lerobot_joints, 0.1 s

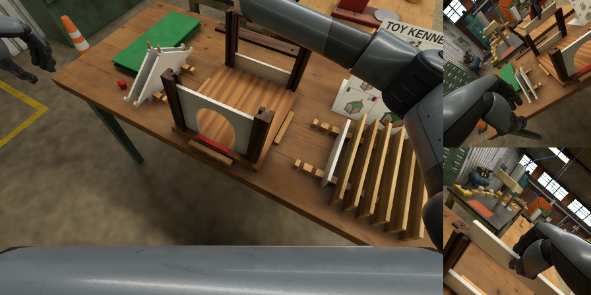R joints 70 37 -61 79 24 -81 80, 769 -137 287, 28 -13 -95, 87 -38 31, 3, tips 17 36 123, 24 56 125, 6 55 125, -13 53 121. L joints -7 74 28 125 87 -79 3, 477 382 310, 0 0 -100, -91 42 0, 22, tips 17 -27 124, 25 -66 125, 6 -66 124, -14 -66 121. Torso joints 697. Base. Head 0 60. Camera 117 0 615, 50 0 -87, 0 -100 0
{"right_j1.pos": 70.3, "right_j2.pos": 37.5, "right_j3.pos": -61.2, "right_j4.pos": 78.9, "right_j5.pos": 23.7, "right_j6.pos": -80.5, "right_j7.pos": 79.5, "right_grip.pos": 3, "right_thumb_x.pos": 17.2, "right_thumb_y.pos": 35.8, "right_thumb_z.pos": 123.2, "right_index_x.pos": 24.3, "right_index_y.pos": 56.0, "right_index_z.pos": 125.1, "right_middle_x.pos": 5.6, "right_middle_y.pos": 55.1, "right_middle_z.pos": 124.6, "right_ring_x.pos": -13.1, "right_ring_y.pos": 53.0, "right_ring_z.pos": 120.9, "left_j1.pos": -6.9, "left_j2.pos": 74.4, "left_j3.pos": 27.9, "left_j4.pos": 125.4, "left_j5.pos": 86.6, "left_j6.pos": -78.9, "left_j7.pos": 3.4, "left_grip.pos": 23, "left_thumb_x.pos": 16.7, "left_thumb_y.pos": -27.3, "left_thumb_z.pos": 123.7, "left_index_x.pos": 25.3, "left_index_y.pos": -66.3, "left_index_z.pos": 124.6, "left_middle_x.pos": 5.6, "left_middle_y.pos": -65.9, "left_middle_z.pos": 124.4, "left_ring_x.pos": -14.3, "left_ring_y.pos": -66.1, "left_ring_z.pos": 121.1, "t1.pos": 697.2, "forward.pos": 0.0, "left.pos": 0.0, "turn_left.pos": 0.0, "pan.pos": 0.0, "tilt.pos": 60.1}

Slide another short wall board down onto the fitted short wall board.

{"right_j1.pos": 71.5, "right_j2.pos": 36.2, "right_j3.pos": -59.2, "right_j4.pos": 75.0, "right_j5.pos": 29.4, "right_j6.pos": -80.8, "right_j7.pos": 75.9, "right_grip.pos": 0, "right_thumb_x.pos": 23.3, "right_thumb_y.pos": 76.6, "right_thumb_z.pos": 100.6, "right_index_x.pos": 22.2, "right_index_y.pos": 30.4, "right_index_z.pos": 112.0, "right_middle_x.pos": 5.6, "right_middle_y.pos": 45.4, "right_middle_z.pos": 119.8, "right_ring_x.pos": -12.3, "right_ring_y.pos": 45.5, "right_ring_z.pos": 117.7, "left_j1.pos": -6.9, "left_j2.pos": 74.4, "left_j3.pos": 27.9, "left_j4.pos": 125.4, "left_j5.pos": 86.6, "left_j6.pos": -78.9, "left_j7.pos": 3.4, "left_grip.pos": 23, "left_thumb_x.pos": 16.8, "left_thumb_y.pos": -27.4, "left_thumb_z.pos": 123.7, "left_index_x.pos": 25.7, "left_index_y.pos": -66.2, "left_index_z.pos": 124.6, "left_middle_x.pos": 5.6, "left_middle_y.pos": -66.0, "left_middle_z.pos": 124.5, "left_ring_x.pos": -14.6, "left_ring_y.pos": -66.2, "left_ring_z.pos": 121.1, "t1.pos": 697.2, "forward.pos": 0.0, "left.pos": 0.0, "turn_left.pos": 0.0, "pan.pos": 0.0, "tilt.pos": 60.1}
